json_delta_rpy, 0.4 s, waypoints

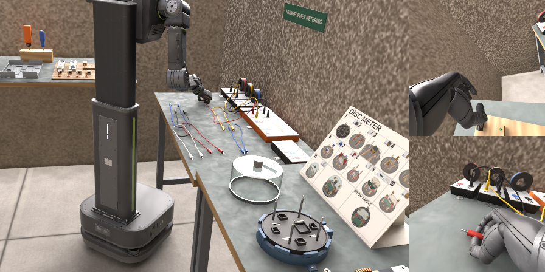R 406 -224 -1, 42 32 -85, 60 -80 0, 2, tips 15 28 90, 16 47 91, 5 37 58, -8 34 53, -17 33 48. L 393 347 350, 0 0 -100, -99 17 0, 11, tips 15 -23 91, 14 -56 92, 5 -37 63, -9 -34 56, -18 -33 50. Base. Camera -1530 -1152 731, 83 39 -40, 46 -89 8

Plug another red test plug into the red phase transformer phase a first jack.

{"right": {"position": {"x": 0.2, "y": -0.9, "z": 33.7}, "grip": 0.00, "thumb": {"thumb_x": 0.9, "thumb_y": 3.6, "thumb_z": -0.9}, "index": {"index_x": 1.0, "index_y": -3.0, "index_z": -0.8}, "middle": {"middle_x": 0.0, "middle_y": 0.5, "middle_z": -3.8}, "ring": {"ring_x": 0.0, "ring_y": 0.0, "ring_z": -2.7}, "little": {"little_x": 0.2, "little_y": 0.0, "little_z": -2.6}}, "left": {"position": {"x": 0.2, "y": -0.2, "z": 0.1}, "rotation": {"roll": 0.1, "pitch": 0.0, "yaw": 0.0}, "index": {"index_x": 0.2, "index_y": 0.4, "index_z": -0.4}, "middle": {"middle_x": 0.0, "middle_y": 0.4, "middle_z": -0.6}, "ring": {"ring_x": -0.1, "ring_y": -0.3, "ring_z": -0.7}, "little": {"little_x": 0.2, "little_y": 0.0, "little_z": 0.1}}, "base": {"forward": 0.0, "left": -0.1, "turn_left": 0.0}}
